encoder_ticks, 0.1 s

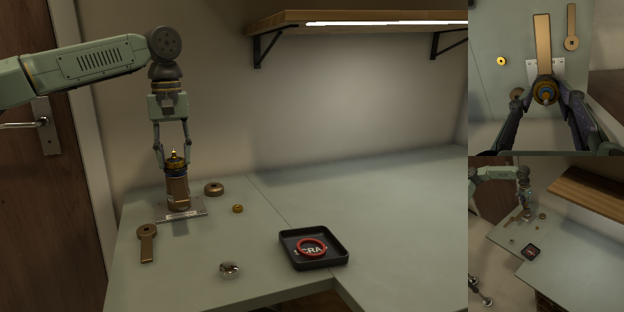R joints -38 105 76 95 74 102 109, 721 -104 136, 0 0 -100, -17 98 0, 45. Torso joints 580. Camera 86 -233 339, 95 -1 -31, -3 -100 -4
1618,3240,2917,3129,2886,3205,3293,45,580

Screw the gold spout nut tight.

1616,3247,2924,3131,2883,3198,3582,40,581
